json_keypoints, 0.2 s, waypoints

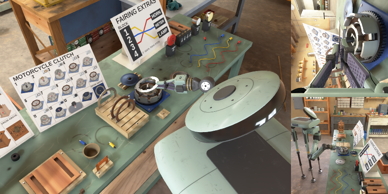R 697 -138 933, 70 66 -27, -19 -19 -96, 1. Base. Camera -126 378 1837, 62 -32 -72, -47 -88 -1
{"arm": {"points": [612.5, -217.2, 965.1, 699.1, -136.4, 943.2, 695.0, -140.4, 922.6]}, "base": [0.0, 0.0, 0.000]}

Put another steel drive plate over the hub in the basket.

{"arm": {"points": [612.5, -217.3, 959.9, 699.0, -136.6, 937.6, 695.1, -140.3, 918.3]}}
